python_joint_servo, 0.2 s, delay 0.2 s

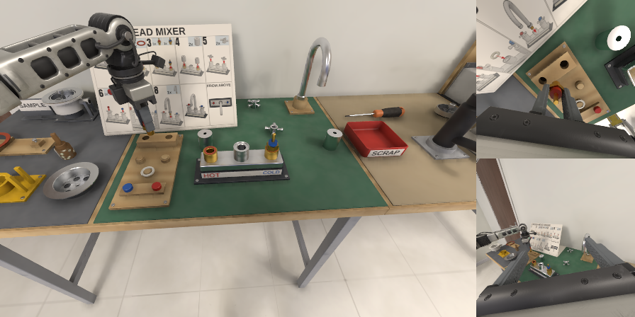R joints 23 51 50 130 -76 84 -5, 335 -317 389, 78 62 -7, 62 -78 11, 110. L joints 89 30 -82 60 -95 95 -18, 577 231 91, 1 0 -100, -74 -67 -1, 25. Torso joints 371. Base. Head -1 44. Camera 122 -2 398, 72 -1 -69, -2 -100 0
right.servo_j([0.405, 0.891, 0.876, 2.265, -1.331, 1.473, -0.084])
right.gripper.move(0.110)
left.servo_j([1.551, 0.529, -1.437, 1.053, -1.652, 1.665, -0.317])
left.gripper.move(0.025)
torso.move(0.371)
base.move(0.000, 0.000, 0.000)
head.move(-0.018, 0.767)

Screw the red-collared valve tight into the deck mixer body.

left.servo_j([1.552, 0.528, -1.417, 1.293, -1.629, 1.709, 0.220])
left.gripper.move(0.015)
